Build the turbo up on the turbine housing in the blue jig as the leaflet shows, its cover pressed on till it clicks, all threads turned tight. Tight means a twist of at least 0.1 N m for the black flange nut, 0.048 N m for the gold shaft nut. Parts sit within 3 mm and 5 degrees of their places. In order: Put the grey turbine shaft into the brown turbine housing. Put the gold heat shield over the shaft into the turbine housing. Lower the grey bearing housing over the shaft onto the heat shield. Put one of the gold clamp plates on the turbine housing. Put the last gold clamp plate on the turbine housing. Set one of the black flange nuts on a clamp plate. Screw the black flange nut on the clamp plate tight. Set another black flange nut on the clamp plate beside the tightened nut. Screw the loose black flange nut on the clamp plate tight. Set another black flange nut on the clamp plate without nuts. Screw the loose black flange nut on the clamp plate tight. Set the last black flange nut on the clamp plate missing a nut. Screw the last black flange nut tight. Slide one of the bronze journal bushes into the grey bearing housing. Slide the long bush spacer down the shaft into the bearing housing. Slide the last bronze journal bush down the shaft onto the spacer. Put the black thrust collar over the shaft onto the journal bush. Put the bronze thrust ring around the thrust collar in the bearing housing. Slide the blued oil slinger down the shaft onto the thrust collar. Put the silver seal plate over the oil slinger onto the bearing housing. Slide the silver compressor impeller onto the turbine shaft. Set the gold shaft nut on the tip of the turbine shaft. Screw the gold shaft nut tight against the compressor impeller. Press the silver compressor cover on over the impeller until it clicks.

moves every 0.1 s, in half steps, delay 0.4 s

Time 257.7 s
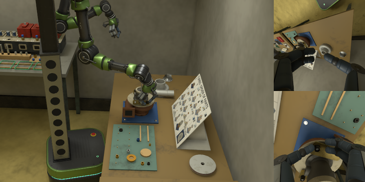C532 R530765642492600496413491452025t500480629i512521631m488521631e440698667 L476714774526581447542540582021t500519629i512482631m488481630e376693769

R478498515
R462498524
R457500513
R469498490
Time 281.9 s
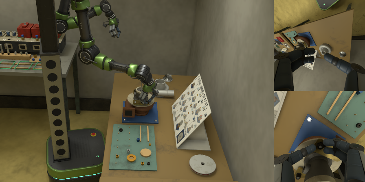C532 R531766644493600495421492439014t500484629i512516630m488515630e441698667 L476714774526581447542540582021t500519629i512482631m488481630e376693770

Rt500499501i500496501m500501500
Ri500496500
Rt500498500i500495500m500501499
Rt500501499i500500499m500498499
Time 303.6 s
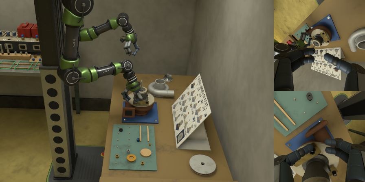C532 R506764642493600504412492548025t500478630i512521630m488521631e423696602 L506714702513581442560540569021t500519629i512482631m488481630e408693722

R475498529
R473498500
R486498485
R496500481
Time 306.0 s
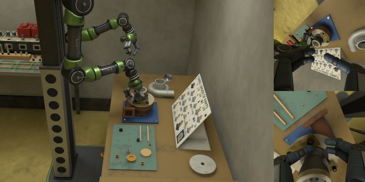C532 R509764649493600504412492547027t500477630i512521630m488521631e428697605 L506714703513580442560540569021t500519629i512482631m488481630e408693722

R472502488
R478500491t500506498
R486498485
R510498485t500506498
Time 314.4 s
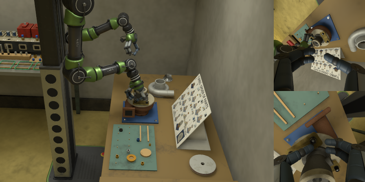C532 R511765649493600503412492548025t500478629i512521630m488521631e429697606 L506715703513581442560540569021t500519629i512482631m488481630e408693722

R483500472t500502499
R475500479
R472502488t500505498
R478500491t500506498
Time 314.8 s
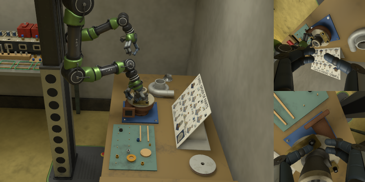C532 R510765648493600504412492547027t500476630i512521630m488521631e428697605 L506715703513580442560540569021t500519629i512482631m488481630e408693722

R488500484t500507497
R510498485t500506498
R541500497
R549500523t500499501
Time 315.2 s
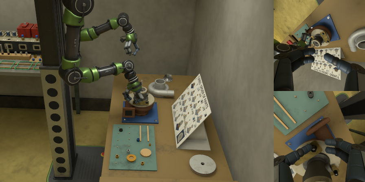C532 R508765643493600504412492547030t500474631i512521630m488521631e425697603 L506714702513581442560540569021t500519629i512482631m488481630e407693722

R527500549t500497501
R494498552
R473498530
R474498502
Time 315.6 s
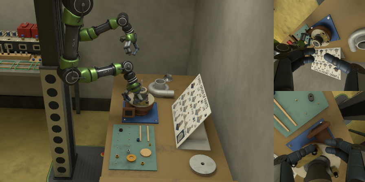C532 R508765642493600504412492548023t500481628i512521630m488521631e424696603 L506714703513580442560540569021t500519629i512482631m488481630e408693722

R486500485
R498500480
R497500476
R491500470
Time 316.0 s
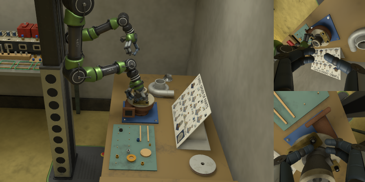C532 R511765649493600503412492548026t500478629i512521630m488521631e429697606 L506715703513581442560540569021t500519629i512482631m488481630e408693722

R483502470
R477502478t500503499
R472502488t500505499
R478500491
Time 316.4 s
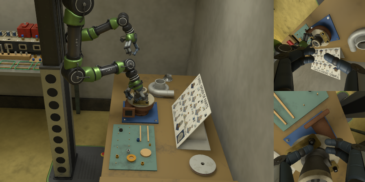C532 R510765648493600504412492547027t500477630i512521630m488521631e428697605 L506715703513580442560540569021t500519629i512482631m488481630e408693722

R486498485t500506498
R506498486t500506498
R533498497t500503499
R542500507t500499500
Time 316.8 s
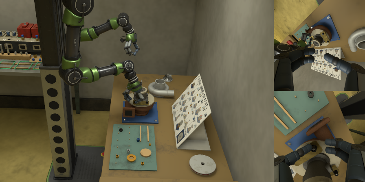C532 R508765643493600504412492547029t500474630i512521630m488521631e425697603 L506714702513581442560540569021t500519629i512482631m488481630e407693722

hold
Rt500497501
R500498500
hold
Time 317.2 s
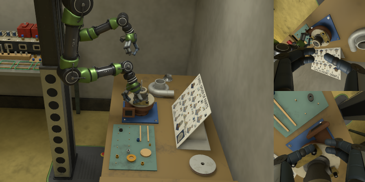C532 R508765642493600504412492548023t500481629i512521630m488521631e424696603 L506714703513580442560540569021t500519629i512482631m488481630e408693722

hold
R501500524
R500500544
R487500542
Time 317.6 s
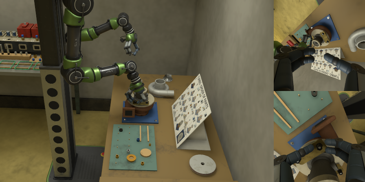C532 R512765643492600504412492548026t500478629i512521630m488521631e427697605 L506714703513581442560540569021t500519629i512482631m488481630e408693722

R474500519
R477500496
R489500485
R497500479
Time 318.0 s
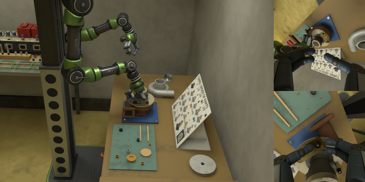C532 R512765646493600504412492548026t500478630i512521630m488521631e429697606 L506714703513581442560540569021t500519629i512482631m488481630e408693722

R494500473t500502499
R488500473
R481500477t500504499
R475502485
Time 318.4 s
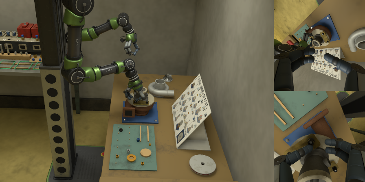C532 R510765648493600504412492547027t500476630i512521630m488521631e428697605 L506714703513580442560540569021t500519629i512482631m488481630e408693722

R473502492t500506498
R481500488
R495498483t500507497
R526498490
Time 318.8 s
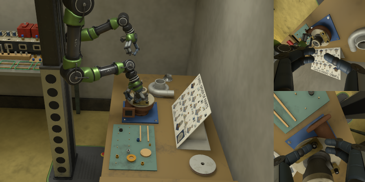C532 R509765645493600504412492547029t500474631i512521630m488521631e426697604 L506715703513580442560540569021t500519629i512482631m488481630e408693722

R549500506t500501500
R540500537t500498501
R511500556t500497501
R481498545
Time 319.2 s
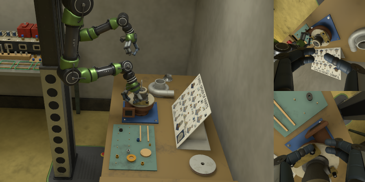C532 R506765642493600504412492548024t500479629i512521630m488521631e423696602 L506714703513581442560540569021t500519629i512482631m488481630e408693722

R471498516
R479498492
R492500483
R498502477
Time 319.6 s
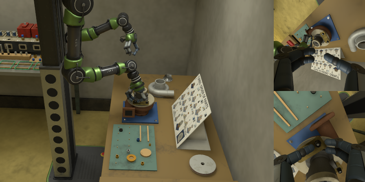C532 R512765646493600504412492548024t500479629i512521630m488521631e429697606 L506714703513581442560540569021t500519629i512482631m488481630e408693722

R495502474t500501500
R488502473
R480504475t500501501
R472504482
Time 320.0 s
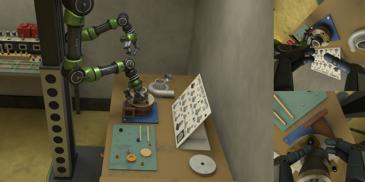C532 R510765649493600504412492547027t500477629i512521630m488521631e428697605 L506714703513580442560540569021t500519629i512482631m488481630e408693722

R472504488t500503500
R479504487t500505499
R495502483
R524500491t500505499
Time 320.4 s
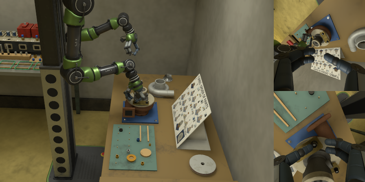C532 R510764645493600504412492547028t500476630i512521630m488521631e426697604 L506715703513580442560540569021t500519629i512482631m488481630e408693722

R549498509t500501499
R540498537t500499500
R511500556
R482500542
